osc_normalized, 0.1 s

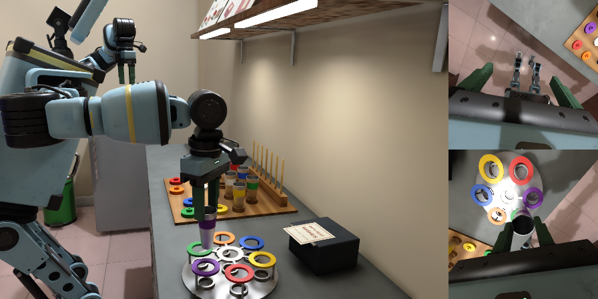R 212 -705 158, 1 0 -100, -91 -42 -1, 40. L 348 114 364, 0 0 -100, 0 -100 0, 110. Base. Camera -129 -1251 456, 56 79 -26, 82 -57 1

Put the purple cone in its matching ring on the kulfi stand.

[-0.045, -0.055, -0.007, 0.005, 0.014, -0.016, 0.45, 0.000, 0.000, 0.000, 0.000, 0.000, 0.000, -1.00, 0.000, 0.000, 0.000]
